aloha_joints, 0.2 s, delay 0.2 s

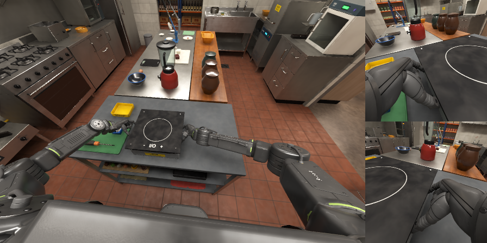R joints 53 24 -91 87 13 -36 106, 526 49 102, 0 56 -83, 100 1 1, 59, tips 13 -12 103, 13 83 105, 5 37 62, -8 34 55, -18 33 50. L joints 23 59 -43 73 113 -32 -16, 525 352 103, 0 -56 -83, -100 1 0, 54, tips 15 7 103, 13 -82 105, 5 -37 62, -8 -34 56, -18 -33 50. Torso joints 919. Base. Head 6 52. Camera 131 10 723, 62 6 -79, 10 -99 0
[0.406, 1.024, -0.758, 1.278, 1.972, -0.563, -0.284, 0.67, 0.015, 0.007, 0.103, 0.013, -0.082, 0.105, 0.005, -0.037, 0.062, -0.008, -0.034, 0.056, -0.018, -0.033, 0.050, 0.924, 0.418, -1.595, 1.518, 0.234, -0.633, 1.854, 0.74, 0.013, -0.012, 0.103, 0.013, 0.083, 0.105, 0.005, 0.037, 0.062, -0.008, 0.034, 0.055, -0.018, 0.033, 0.050, 0.919, 0.000, 0.000, 0.000, 0.100, 0.899]

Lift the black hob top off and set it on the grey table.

[0.407, 1.020, -0.759, 1.287, 1.971, -0.570, -0.296, 0.66, 0.017, 0.007, 0.103, 0.021, -0.079, 0.107, 0.005, -0.037, 0.063, -0.008, -0.034, 0.057, -0.017, -0.032, 0.050, 0.933, 0.408, -1.603, 1.517, 0.244, -0.624, 1.842, 0.53, 0.018, -0.009, 0.103, 0.020, 0.077, 0.107, 0.005, 0.037, 0.062, -0.008, 0.034, 0.055, -0.018, 0.033, 0.050, 0.920, 0.000, 0.000, 0.000, 0.100, 0.899]
